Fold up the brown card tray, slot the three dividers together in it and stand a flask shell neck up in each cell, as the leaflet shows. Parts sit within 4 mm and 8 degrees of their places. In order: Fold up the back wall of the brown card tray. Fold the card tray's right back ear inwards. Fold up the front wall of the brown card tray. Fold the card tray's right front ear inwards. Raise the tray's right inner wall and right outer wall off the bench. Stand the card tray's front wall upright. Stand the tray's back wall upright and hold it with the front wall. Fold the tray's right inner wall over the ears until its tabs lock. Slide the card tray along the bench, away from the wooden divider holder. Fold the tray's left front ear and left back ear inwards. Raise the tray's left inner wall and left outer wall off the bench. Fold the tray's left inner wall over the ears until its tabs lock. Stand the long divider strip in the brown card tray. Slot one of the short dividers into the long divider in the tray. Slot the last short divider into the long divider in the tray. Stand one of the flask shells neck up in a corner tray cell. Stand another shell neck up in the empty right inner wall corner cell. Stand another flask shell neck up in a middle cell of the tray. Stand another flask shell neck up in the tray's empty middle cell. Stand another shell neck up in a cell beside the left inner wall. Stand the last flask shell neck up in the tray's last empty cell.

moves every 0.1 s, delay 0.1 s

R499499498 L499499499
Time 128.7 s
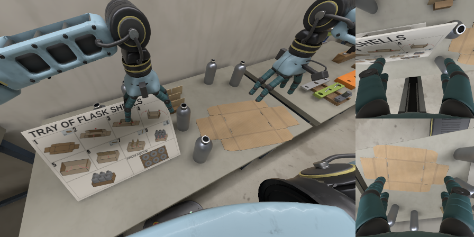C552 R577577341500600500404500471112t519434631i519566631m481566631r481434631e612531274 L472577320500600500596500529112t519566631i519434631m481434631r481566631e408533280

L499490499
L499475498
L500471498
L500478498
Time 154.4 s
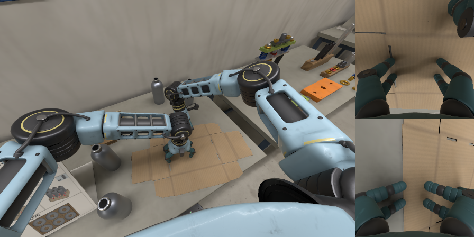C552 R505642343526592470529463412027t519479609i519523609m481523609r481475610e548556323 L495640310499600500597501524081t518551631i519453631m481453631r481550631e427562288

R503499501485487514500r500505498
R502498500482490517500
R501496499477492521500r500507497
R500495496476501523500r500508496
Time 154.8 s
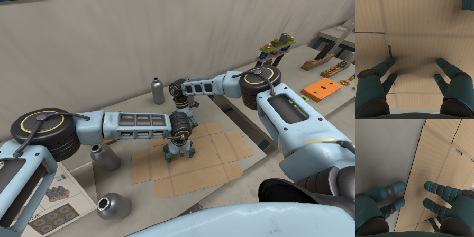C552 R506642344517590460549457424029t519478609i519523609m481523609r481473611e550559322 L495640310499600500597501524081t518551631i519453631m481453631r481550631e426562287

R499494492481513521500
R497494488487526517500r500509496
R496495486492535512500r500509496
R495496488495540507500r500504498
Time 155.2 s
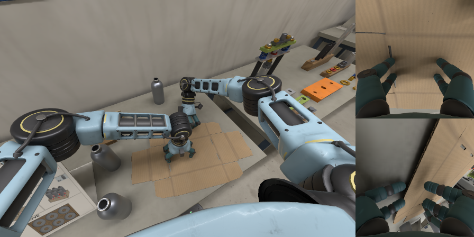C552 R505640342488580441550453427030t519477609i519523609m481523609r481479608e559565321 L495640310499600500597501524081t518551631i519453631m481452631r481550631e426562287

R493498490496542503500r500498501
R493498495496541501500r500496502
R495498500497538502500
R497498504498535504500
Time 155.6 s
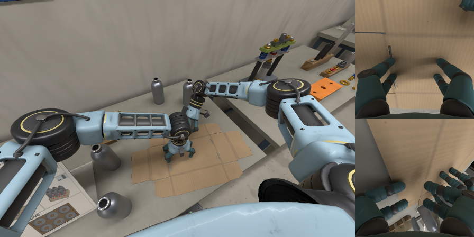C552 R502639339463577448521452415029t519477609i519523609m481523609r481480608e571565319 L495640310499600500597501524081t518551631i519453631m481452631r481550631e426562288

R498498506499533505500e533496485
R500498507498527501500
R504497506496519491500
R508497505493512482500
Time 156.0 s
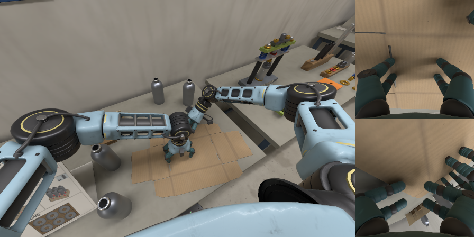C552 R501639341444575464490451414029t519477609i519523609m481523609r481478609e582564314 L495640310499600500597501524081t518550631i519453631m481452631r481550631e426562288

R510497504491507477500
R515494499494498477500
R522488490502485479500
R523486486506479485500
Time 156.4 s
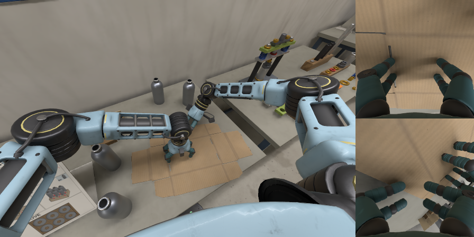C552 R505638342457582463471448420029t519477609i519523609m481523609r481478609e579559316 L495640310499600500597501524081t518550631i519453631m481452631r481550631e426562288

R516489489506483491500
hold
R502499498501496498500
hold
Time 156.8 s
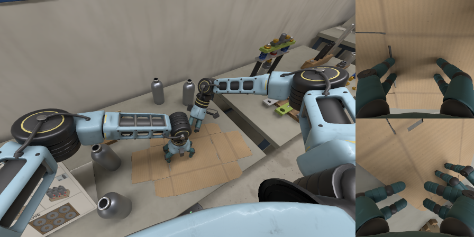C552 R511635339474589462479457412029t519477609i519523609m481523609r481478609e579554317 L495640311499600500597501524081t518550631i519453631m481452631r481550631e426562288

hold
R489500507502495496500 L497512500
R479500515505490493500 L497513500
R470499521508486490500 L497514500
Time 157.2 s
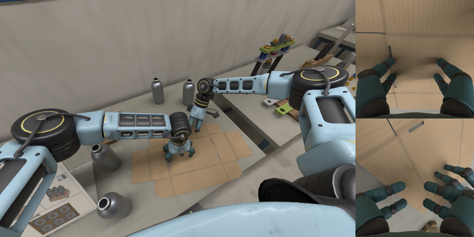C552 R511635339476589462481457412029t519477609i519523609m481523609r481478609e578554317 L495640310499600500597501524081t518550631i519453631m481452631r481550631e426562288

R468501521508486489500
R476511516507490492500
R486521509
R495526503
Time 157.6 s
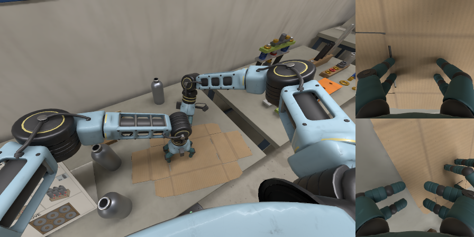C552 R502636346493594467490466406029t519477609i519523609m481523609r481478609e561555323 L495640311499600500597501524081t518551631i519453631m481452631r481550631e427563288

R499524501
R500518501
R500513500
hold
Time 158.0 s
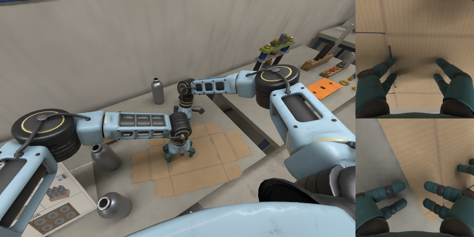C552 R501643346493594468491467406029t519477609i519523609m481523609r481478609e559558323 L495640311499600500597501524081t518551631i519453631m481452631r481550631e426563288

hold
hold
hold
R500501496t500499501
R501501493
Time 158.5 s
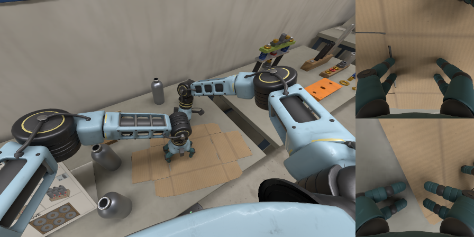C552 R501644346493595469491468406028t519478608i519523609m481523609r481478609e559558323 L495640311499600500597501524081t518551631i519453631m481452631r481550631e426563288

R502501490
R502501490
Rt500498501
R501502495t500499501
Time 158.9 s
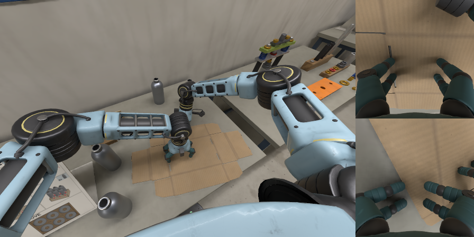C552 R501644344493595469491469405030t519476609i519523609m481523609r481478609e561558322 L495640311499600500597501524081t518551631i519453631m481452631r481550631e426563288

Rt500501501
hold
Rt500502501
Rt500503501
hold
Rt500504501
R501502496497500498500
R501501496495499495500
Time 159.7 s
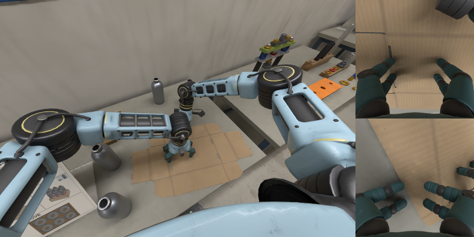C552 R501644344494595469492469405031t519476610i519523609m481523609r481478609e561557322 L495640310499600500597501524081t518551631i519453631m481452631r481550631e427563288

R501501496494499493500t500504500
R501501496t500505499
Rt500506498
hold
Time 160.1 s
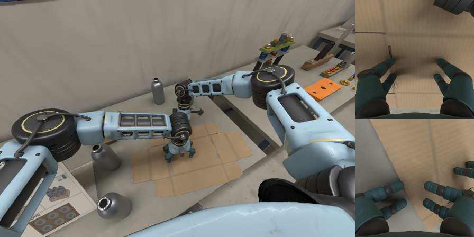C552 R502643343500594465491465407032t519475611i519523609m481523609r481478609e557558323 L496640310499600500597501524081t518551631i519453631m481452631r481550631e427562288

Rt500507497
hold
Rt500508496
hold
R502501496499501499500t500508496
R503500496499497496500t500509496
R504499495499494493500e488495501
R503499495499494493500t500509496
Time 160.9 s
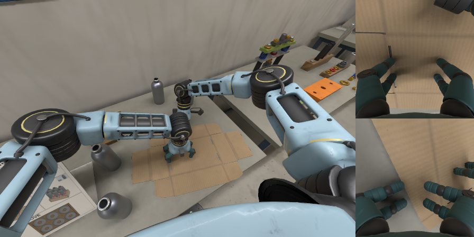C552 R502643343502593464492465407031t519476610i519523609m481523609r481478609e556558322 L496640310499600500597501524081t518551631i519453631m481452631r481550631e427562288

hold
hold
R502501496500501499500
Rt500508496
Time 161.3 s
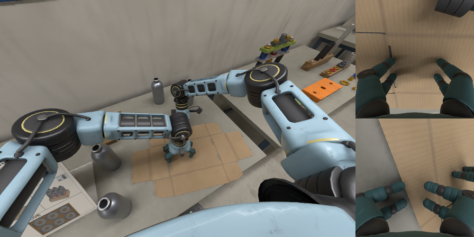C552 R502643343509593465496465407030t519477609i519523609m481523609r481478609e553557323 L496640310499600500597501523081t518551631i519453631m481452631r481550630e427562288

hold
Rt500509496
hold
R502500496499499497500
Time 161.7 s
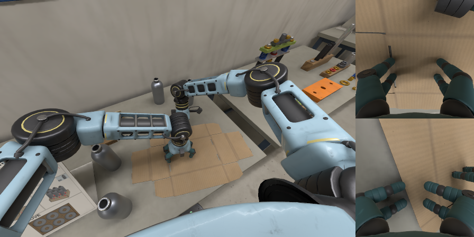C552 R503643343509593465496465406029t519477609i519523609m481523609r481478609e553556323 L496640310499600500597501523081t518551631i519453631m481452631r481550630e427562288

R503499495499496494500
R504499495499494492500
hold
hold
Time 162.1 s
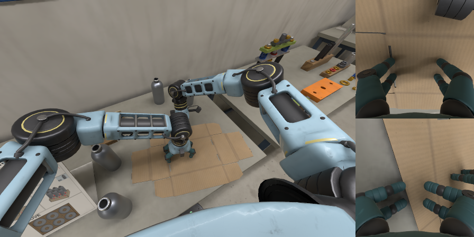C552 R503642342517592465499465406029t519478609i519523609m481523609r481478609e550556323 L496640310499600500597501523081t518551631i519453631m481452631r481550630e427562288

hold
hold
R503501496500495498500
R504501495500491498500t500507497
R504501495500491498500
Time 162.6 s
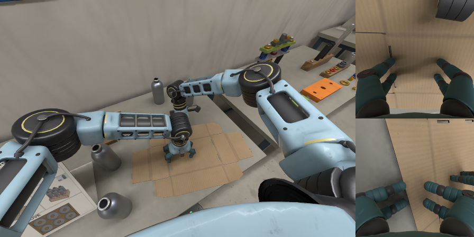C552 R503642342519592466501465406028t519479609i519523609m481523609r481478609e549556323 L496640310499600500597501523081t518551631i519453631m481452631r481550630e427562288

Rt500506497
hold
R502501497
hold
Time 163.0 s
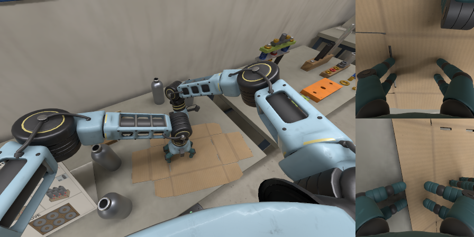C552 R504642342523592468508465407028t519479609i519523609m481523609r481478609e548556323 L496640310499600500597501523081t518551631i519453631m481452631r481550630e427562288

Rt500505498
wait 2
R503501497500496500500
R504501498499490500500
R505501500498480503500t500504498
R506501502496474506500t500504499
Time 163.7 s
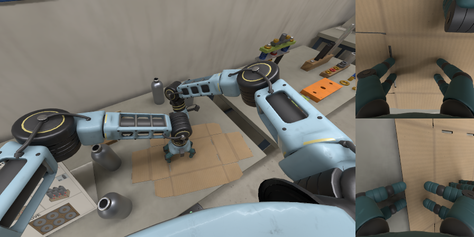C552 R505642342525592469514465407028t519479608i519523609m481523609r481477609e548556323 L496640310499600500597501523081t518551631i519453631m481452631r481550630e427562288

R505501502496478506500t500503499
R503501501t500500501
Rt500496502r500504499
Rr500505498
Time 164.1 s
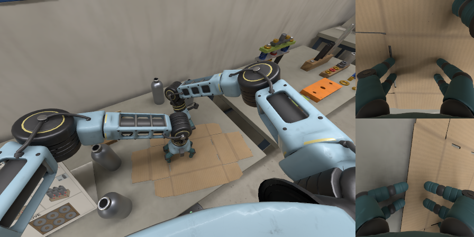C552 R506642343526592471536463414025t519482608i519523609m481523609r481474610e548556323 L495640310499600500597501523081t518551631i519453631m481452631r481550630e427562288

Rr500506498
Rt500498500
Rr500507498
hold
R501501499497497502500r500508497
R502500500493494506500
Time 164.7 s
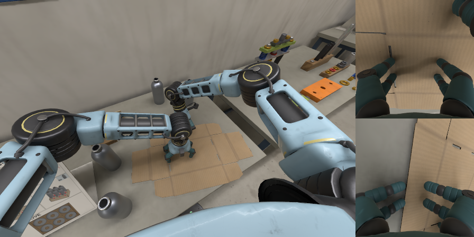C552 R506643343526592471536463414029t519477609i519523609m481523609r481475610e548556323 L496640310499600500597501523081t518551631i519453631m481452631r481550630e427562288

R502499501488491511500r500508497
R503499501486490514500r500509496
R502498500482490517500
R502496500477493521500r500509496
